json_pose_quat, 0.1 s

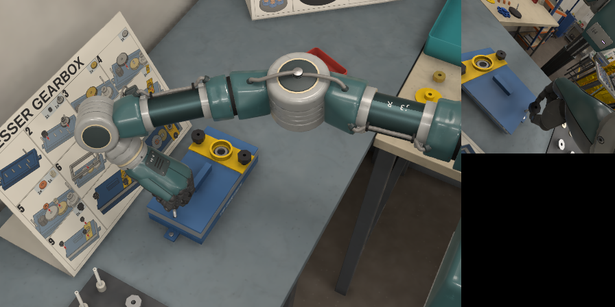R 566 7 107, -1 1 -100, -96 -27 1, 12, tips 15 27 124, 15 64 125, 7 45 63, -10 43 56, -22 42 51. Base. Camera 171 486 1043, 30 -53 -79, -87 -50 0
{"arm": {"position": [0.566, 0.007, 0.107], "rotation": [0.002, -0.796, 0.606, 0.007], "gripper": 0.012, "thumb": [0.015, 0.027, 0.124], "index": [0.015, 0.064, 0.125], "middle": [0.007, 0.045, 0.063], "ring": [-0.010, 0.043, 0.056], "little": [-0.022, 0.042, 0.051]}, "base": [0.000, 0.000, 0.000]}

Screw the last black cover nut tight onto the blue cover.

{"arm": {"position": [0.566, 0.007, 0.106], "gripper": 0.000, "thumb": [0.017, 0.043, 0.119], "index": [0.018, 0.048, 0.120], "ring": [-0.010, 0.043, 0.055]}}
